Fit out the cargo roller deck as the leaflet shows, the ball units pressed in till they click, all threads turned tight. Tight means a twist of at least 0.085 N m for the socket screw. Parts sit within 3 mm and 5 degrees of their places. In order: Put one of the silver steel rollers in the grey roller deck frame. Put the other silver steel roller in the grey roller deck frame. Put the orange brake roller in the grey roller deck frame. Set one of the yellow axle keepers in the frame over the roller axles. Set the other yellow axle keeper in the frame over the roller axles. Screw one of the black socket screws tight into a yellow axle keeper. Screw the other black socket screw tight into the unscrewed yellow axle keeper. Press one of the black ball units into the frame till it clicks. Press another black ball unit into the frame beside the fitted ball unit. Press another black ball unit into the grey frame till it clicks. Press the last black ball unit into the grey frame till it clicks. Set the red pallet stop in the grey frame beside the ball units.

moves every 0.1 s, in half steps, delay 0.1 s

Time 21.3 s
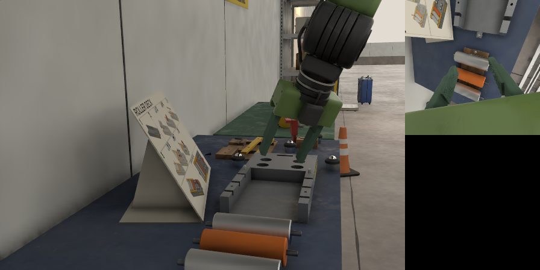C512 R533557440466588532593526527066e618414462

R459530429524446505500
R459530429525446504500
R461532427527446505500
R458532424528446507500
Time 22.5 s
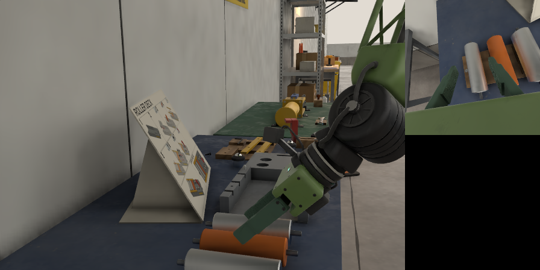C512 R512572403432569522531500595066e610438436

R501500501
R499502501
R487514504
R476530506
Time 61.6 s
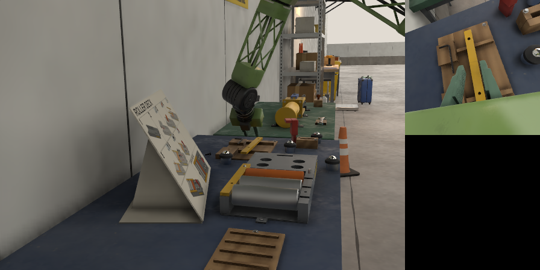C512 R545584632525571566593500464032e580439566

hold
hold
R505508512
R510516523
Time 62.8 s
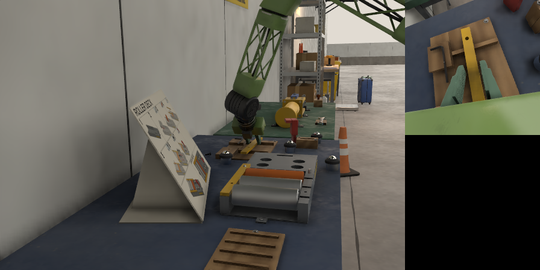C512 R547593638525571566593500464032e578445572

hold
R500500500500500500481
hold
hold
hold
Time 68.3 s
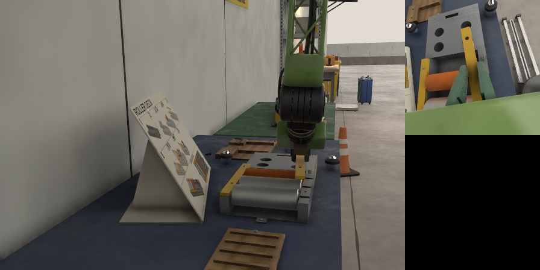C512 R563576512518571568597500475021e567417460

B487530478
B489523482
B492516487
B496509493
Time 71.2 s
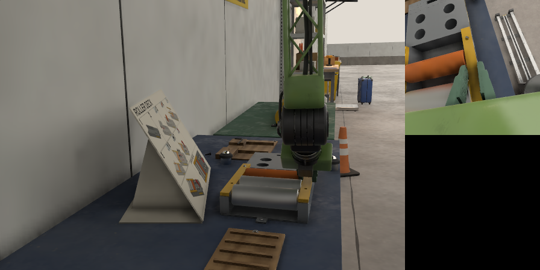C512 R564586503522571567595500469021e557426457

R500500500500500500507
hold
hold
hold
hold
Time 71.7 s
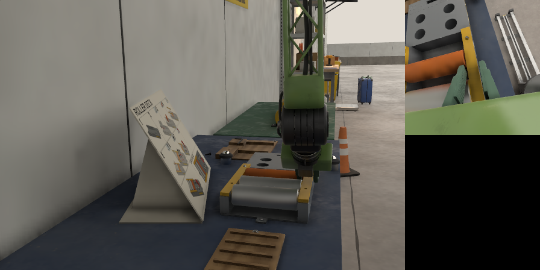C512 R564586503522571567595500469028e557426457

R503480503
R504462510
R514460542496498501500
R522472577493498501491
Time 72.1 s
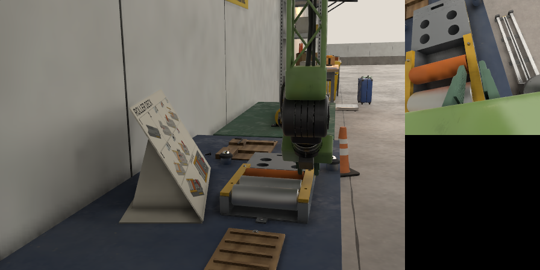C512 R566580506521572567595500470028e565420458

R531484596493498501500
R528492596494496503500
R527498597494494503500
R531500599496494501500
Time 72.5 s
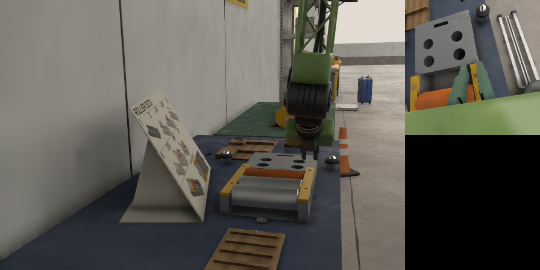C512 R571578525519575564596500472019e576417469

R528502599497494503500
R528506599497492503500
R528508599499490501500
R528510599499490501500
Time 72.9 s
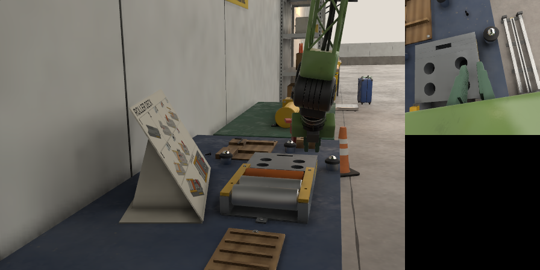C512 R578578547514577562597500477019e588418484

R528510599499490501500
R528510599501490501500
R527514597501490501500
R527518597500488500500
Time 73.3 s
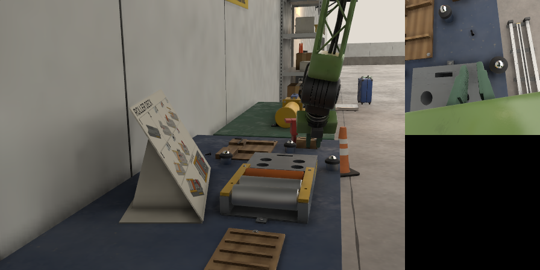C512 R585581569509577563599501484019e599422498

R527518595501488499500
R524522586504488499500
R517524560503490500500
R510520534
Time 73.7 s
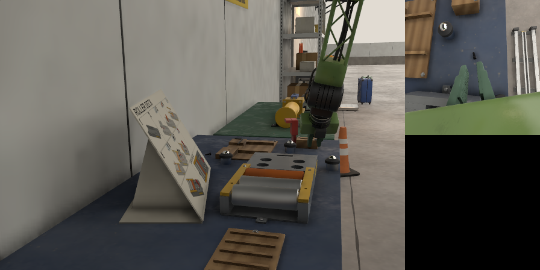C512 R591586589504577564600500493019e607428511

R504510513501498499500
R500504506
hold
hold
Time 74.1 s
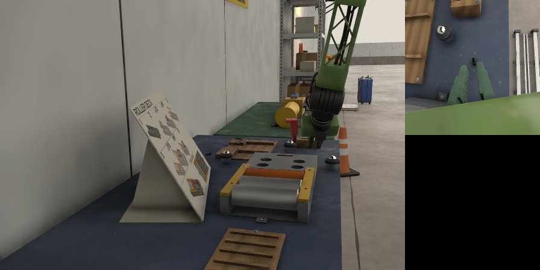C512 R592588592504577564600500495019e609431515

R499510511
R500520524
R502532528
R503536521500498500500
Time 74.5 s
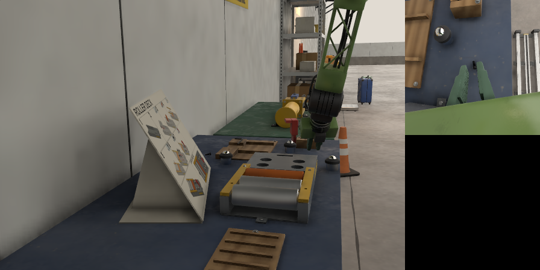C512 R592591596504577564600500495019e609434517

R501534513
R500528506
R501520501
R501512501
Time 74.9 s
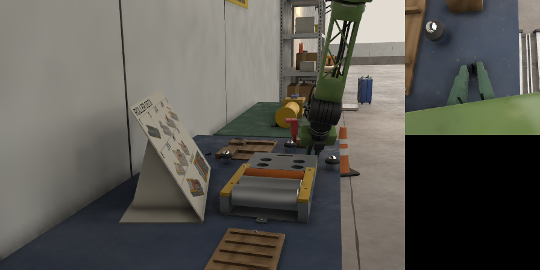C512 R592598598503577564600499496019e608440522

R500504500
R499502499
R500502500499500501488
hold
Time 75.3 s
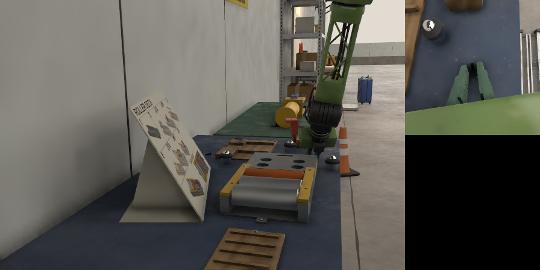C512 R592599598503576564600500496019e608441523

R500500500500500500500
hold
hold
R501500499500500500497
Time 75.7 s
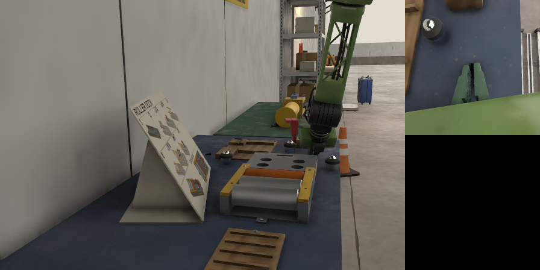C512 R592599598503577564600500496009e608441523

hold
R500500500
hold
R500498500
R499480499
R499460493500500497500
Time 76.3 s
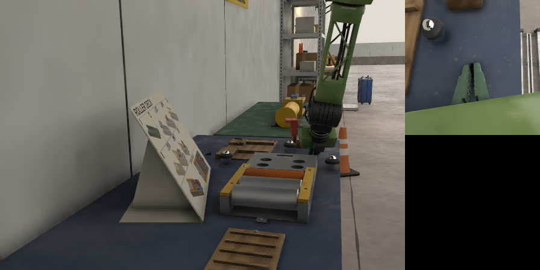C512 R592598598503577564600500496009e608440522

R496448469498504491500
R490450444494508484500
R485456433492508480500
R485468427490508480500
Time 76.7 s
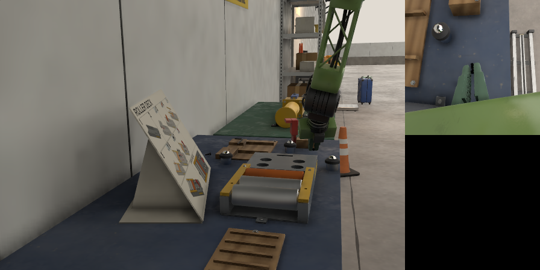C512 R591589592509578562600494493009e606432514

R486476423488510478500
R485480421484510479500
R484482420482510481500
R485486419481512482500
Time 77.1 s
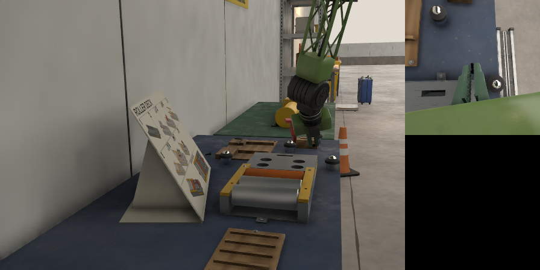C512 R587582575525580554597478488009e598426503

R483488416478512485500
R481488414474512489500
R480490410469512490500
R477494407466514493500
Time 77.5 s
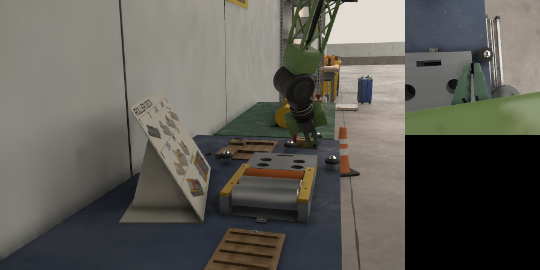C512 R584579557538584538593466485009e592422493

R477494407465514497500
R476494403462514503500
R473496400459516508500
R471498400457516512500
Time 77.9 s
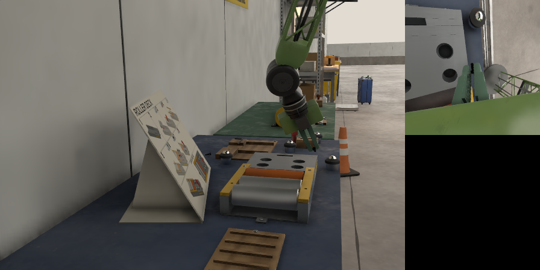C512 R579578536542590512590460486009e589419488

R468498399457516518500
R466498398455516522500
R465498399456518526500
R463498401456518529500
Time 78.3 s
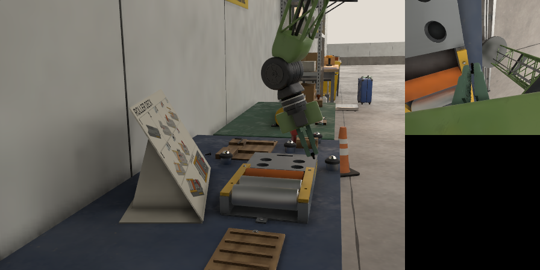C512 R572577514530593479593467487009e591417486

R463500403459520532500
R462502408462522535500
R462506410464522535500
R464512416469522534500
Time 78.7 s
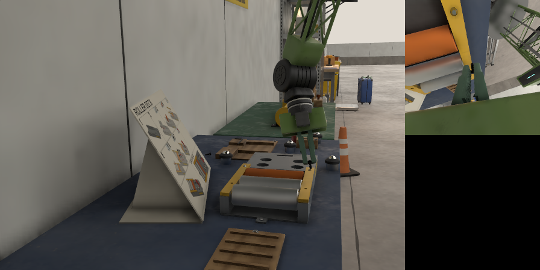C512 R563577493503586450597485480009e593417488

R472518436479518527500
R484524468489510515500
R495520488
R500512497
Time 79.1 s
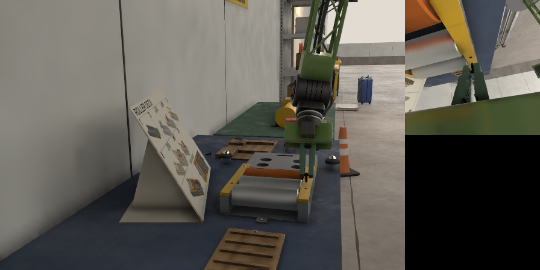C512 R557581480481576438595500470009e591422493

hold
hold
hold
R499504501
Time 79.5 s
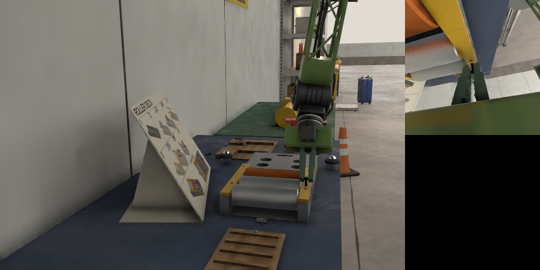C512 R557582480480576438595500470009e591423494

R499506501
R499508501
R500508500
R500508500
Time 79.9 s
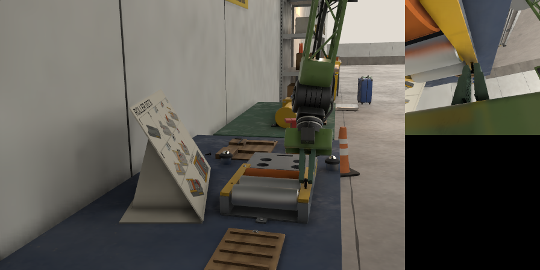C512 R557583480480576438595500470009e590424494

R500504500
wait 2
R500502500
R500504500500500500506
hold
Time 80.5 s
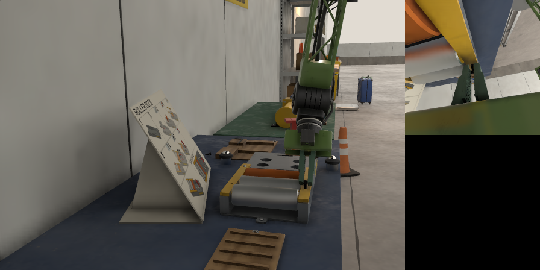C512 R557584480480576438595500470009e589425495

hold
hold
hold
hold
R500502500511500498500
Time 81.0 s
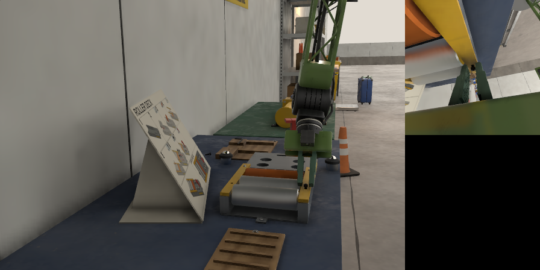C512 R557585480480576438595500470015e589425495

R500502500526500493500
R500504500542500486500
R501506504553500484500
R503504503549500485500
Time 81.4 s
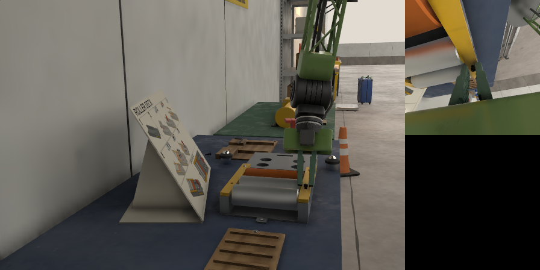C512 R557586480487589457595500470015e588419487

R501502504540500488500
R500502506536500489500
R501502501532500490500
R501502501523500493500
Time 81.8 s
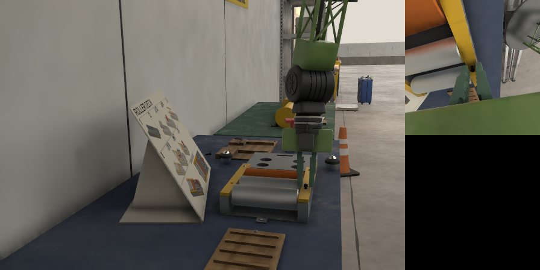C512 R558586481495599485595500469015e584412472

R500502503514500495500
R501500501513500496500
R500500500513500496500
R500500500509500498500
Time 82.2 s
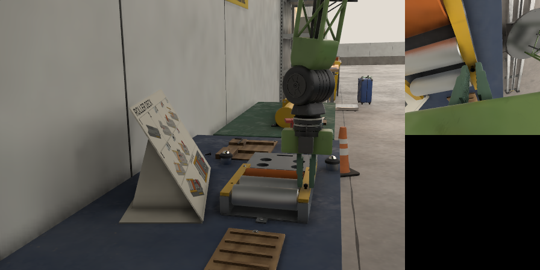C512 R558586481499600498595500469015e581411466

hold
hold
hold
hold
R500502500500500500493
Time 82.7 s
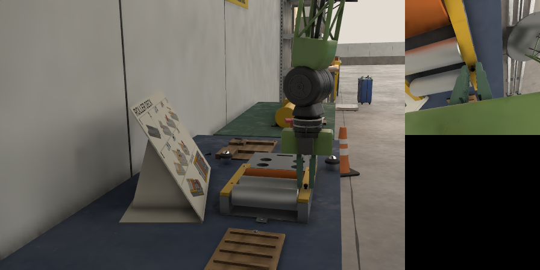C512 R558586481500600500595500469015e580411464

hold
R499500501
R499500501500500500497
R499498501500506500500
